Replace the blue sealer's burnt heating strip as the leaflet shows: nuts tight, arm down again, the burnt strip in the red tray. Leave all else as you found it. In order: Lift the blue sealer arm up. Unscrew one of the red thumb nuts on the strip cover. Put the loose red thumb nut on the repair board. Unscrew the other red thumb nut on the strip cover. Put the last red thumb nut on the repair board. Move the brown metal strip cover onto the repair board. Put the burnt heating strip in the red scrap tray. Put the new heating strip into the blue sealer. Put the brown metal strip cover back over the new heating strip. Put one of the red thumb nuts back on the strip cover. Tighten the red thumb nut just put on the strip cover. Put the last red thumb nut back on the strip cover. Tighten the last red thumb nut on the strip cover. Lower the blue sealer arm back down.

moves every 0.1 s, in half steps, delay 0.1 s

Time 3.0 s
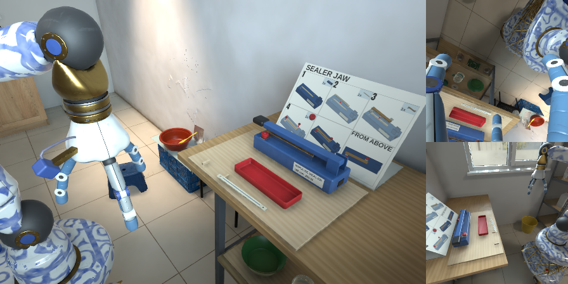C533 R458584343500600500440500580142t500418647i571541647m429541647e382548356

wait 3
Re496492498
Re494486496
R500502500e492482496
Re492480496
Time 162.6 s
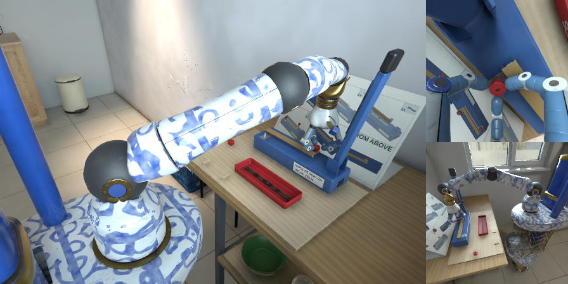C533 R583629443500600500413500550028t500477633i519511633m481511632e534553380

hold
Rt500505500i495498500m504498500
Rt500500499i498499498m501499499
Rt500502497i494496495m504497497
Rt500505496i491494493m507496495
Ri491495494m508496495
Rm506497497
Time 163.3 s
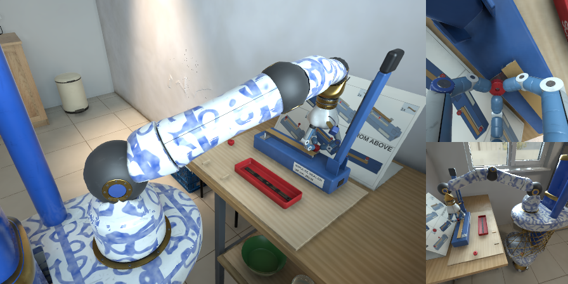C533 R583629443500600500414500550019t500482632i516509632m485508631e534553380

R500500500500524500500m506497496e502502498
R500500500500568500500m507496496
R500500500498600500500t500505497i490495494m507496495
R500500500498610500500t500506496i489494493m508495494
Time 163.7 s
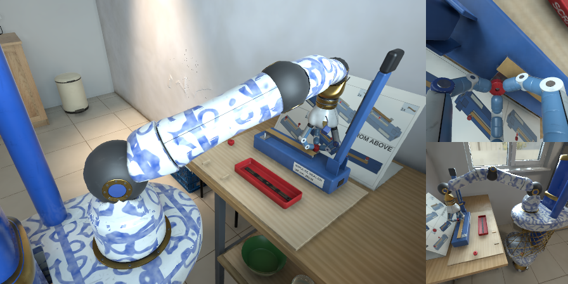C533 R583629443500600500435500576019t500482632i516509632m485508631e534552380

R500500500500610500500t500507496m509495494
R500500500500610500500i488494493m510495494e494492506
R500500500500610500500t500508495i488493492m510495493
R500500500500610500500m511495493
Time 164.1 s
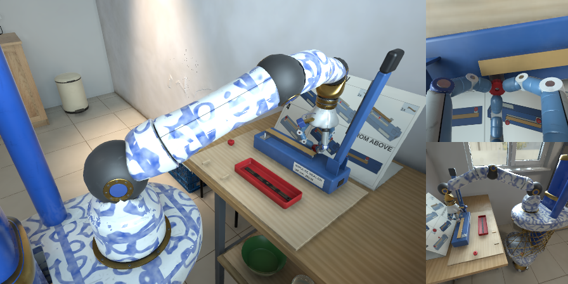C533 R583629443500600500513500599019t500482632i516509632m485508631e532550382

R500500500500610500500
R500500500500610502500
R500500502500608502500e495498510
R500500502498608500500
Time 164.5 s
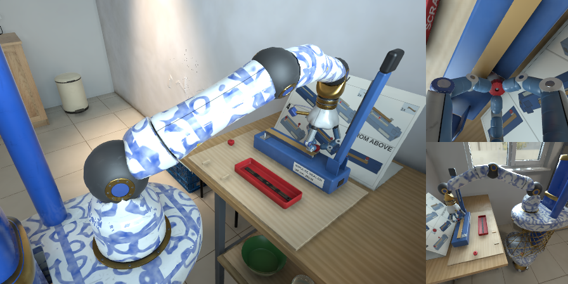C533 R583629443500600500582500558019t500482632i516509632m485508631e530547384

R500500502498610500500
R500500502500610500500
R500500502500610498500
R500500500498610500500e491494511
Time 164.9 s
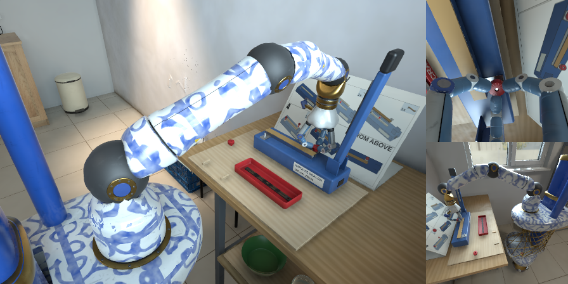C533 R583628443500600500598500479019t500482632i515509632m485507631e528546387

R500500502500610500500
R500500502500610500500
R500500502498610500500
R500500502498610500500
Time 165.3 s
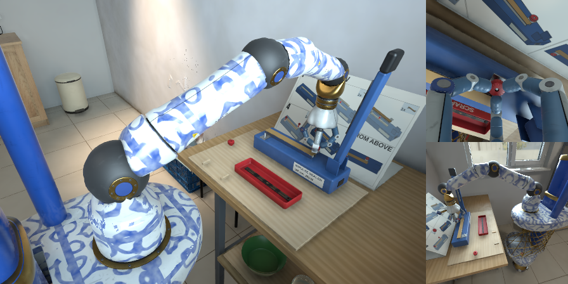C533 R583628443499600500550500414019t500482632i515509632m484508631e525544390

R500500500500610498500e493494510
R502500500500610498500
R502500500500584500500i489491492
R502500500500540500500
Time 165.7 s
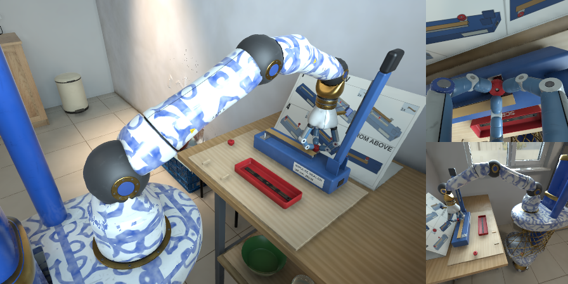C533 R583628443500600500473500404019t500483632i515509632m485508631e523543392

hold
hold
R502500500500500500500t500506496i492493494m509497494
Rt500502499i497498498m503499498
Rt500499500i501500500m499500500
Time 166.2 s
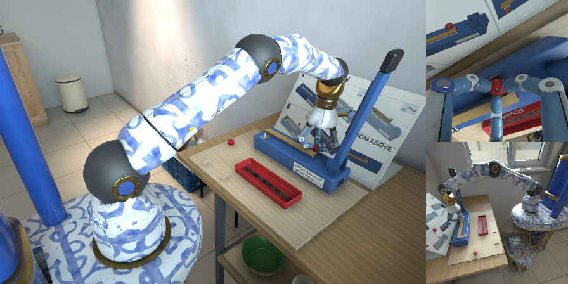C533 R583628443500600500462500407019t500482632i515509632m485508631e522543393

Rt500498500i501501500m499500500
Rt500497500i502501500m499501500
Rt500497500i502501500m498501500
Ri502501500m498502500
hold
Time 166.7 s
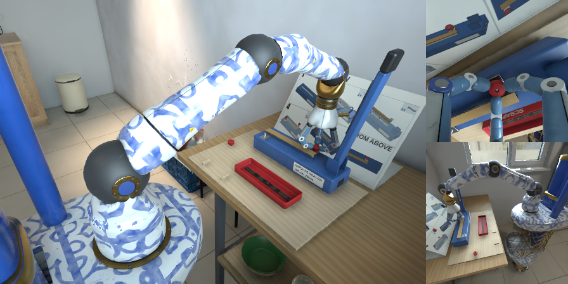C533 R583628443500600500462500407024t500479632i517510632m482509632e523543393

R498500500500492500500t500499500i501501500m499501500
R498498500500454500500i501501500
R500498500500412500500t500499501m500501501
R502498500500392500500i501500500
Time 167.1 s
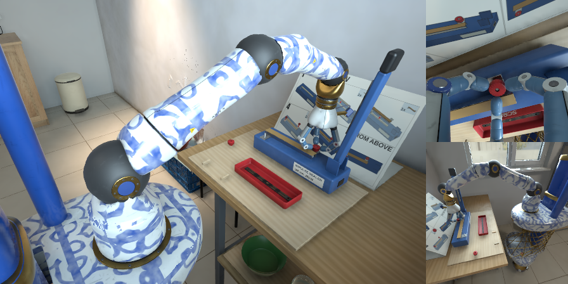C533 R583628443500600500496500400028t500478632i519511632m481510632e523544392

R500498500500390500500
R500500500500390500500
R500500498500392500500e515506481
R500498500502392500500
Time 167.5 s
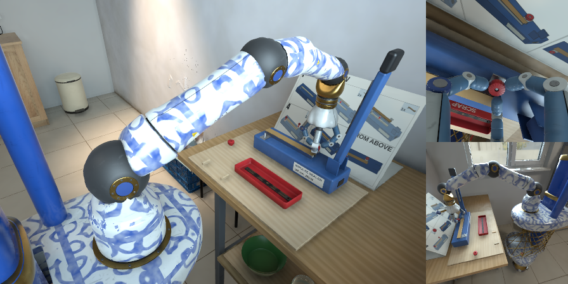C533 R583628443500600499563500423028t500477633i519511632m481511633e525544390

R500498500502390500500
R500500500500390500500
R500500500500390500500
R500498498500390500500
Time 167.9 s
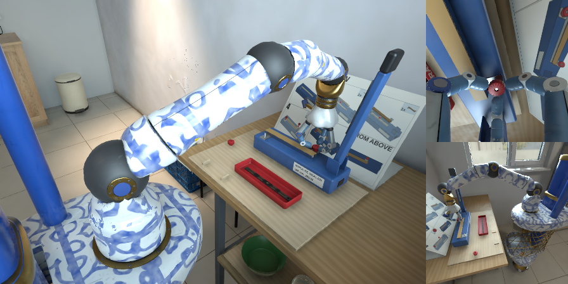C533 R583628443500600500600500494028t500477633i519511632m481511633e527545387

R500498500500390500500
R500500500500390502500e513516485
R500500500500390502500
R500500500500390500500
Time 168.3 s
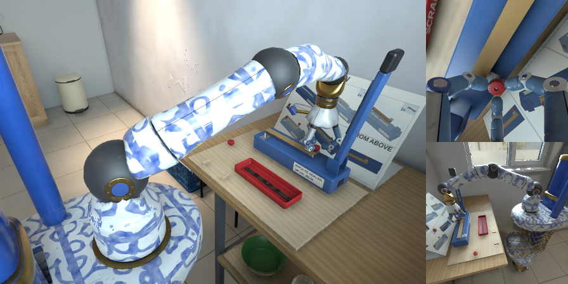C533 R583628443500600500572500570028t500477633i519511632m481511633e530547384

R500500500502390500500
R500500500502390500500
R500500500500392500500
R500502500500390500500e509516489
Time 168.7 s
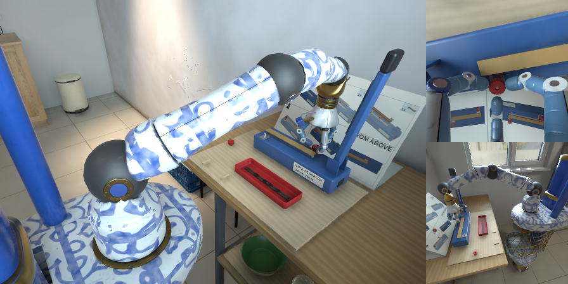C533 R583628443500600500497500600028t500477633i519511632m481511633e532549382

R500502500500390500500
R500500500500390500500
R500500502502396500500
R500500500502436500500
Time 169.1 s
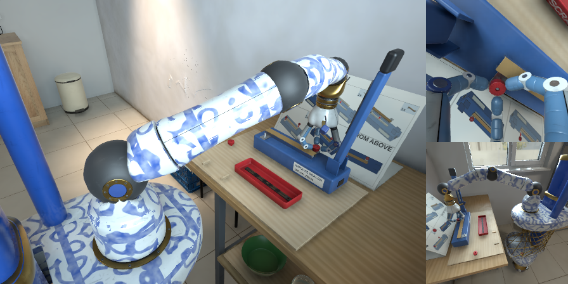C533 R583628443499600500425500566028t500477633i519511632m481511633e533552380

R500500498500478498500
hold
hold
Rt500503500i498499500m502498500
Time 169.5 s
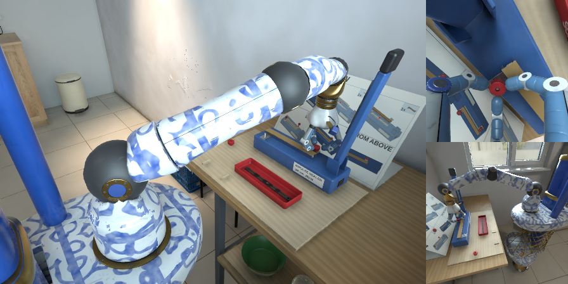C533 R583629443500600500413500550028t500477633i519511632m481511633e534553379

Rt500505500i496498500m504497500
Rt500505500i496498500m504497500
Rt500504500i496498500m504498500
Rt500500499i497498498m503499498
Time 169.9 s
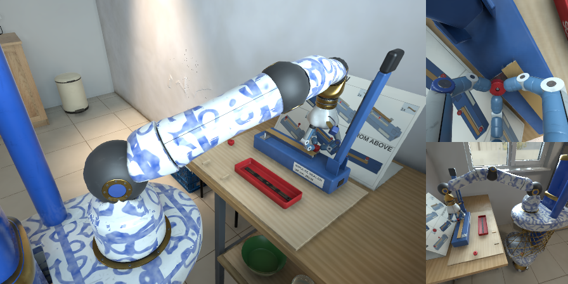C533 R583628443500600500414500550021t500482633i517510633m484509633e534553379

Rt500504496i492495494m508496494
Rt500506496i490494493m510495493
Rt500503498i495497497m505497497
Rt500501499m504498498
Ri496498497
R500500500500508500500i497498498m503499498
R500500500500546500500e500500500
R500500500500586500500
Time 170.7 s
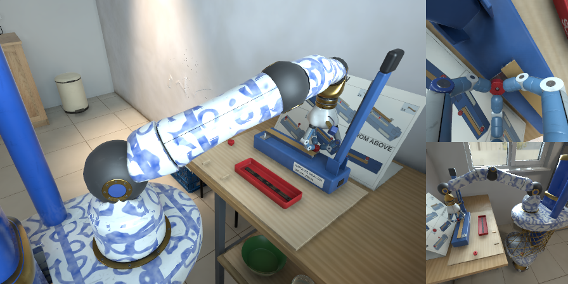C533 R583628443500600500417500556019t500482631i516509632m485509632e534552380

R500502500500606502500i496499498m502498499
R500502500500610502500
R500502500498610500500
R500502500498612500500e493494508
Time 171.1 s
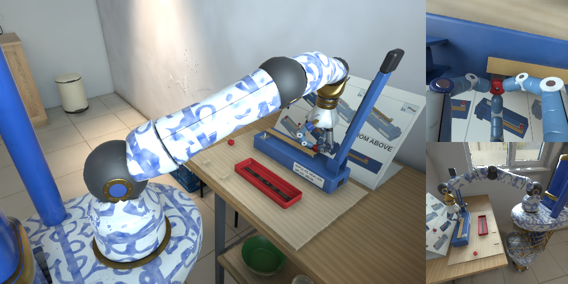C533 R583628443500600500481500598019t500482631i516508632m485509631e532551381

R500502500500610500500t500501500
R500502500500608500500i496500498m502498499
R500502500500610500500
R500502500500610500500
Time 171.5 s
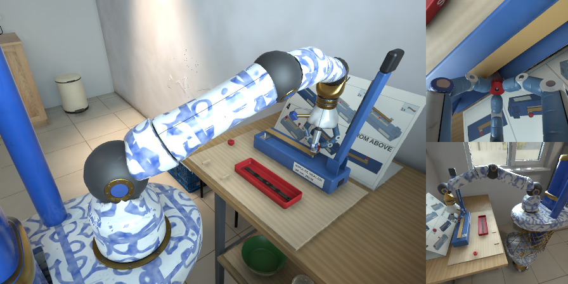C533 R583628443500600500560500580019t500482631i516509631m485508631e531549383

R498502500500610500500e495492510
R498502502498610500500
R500502502500610500500
R500502502500610500500
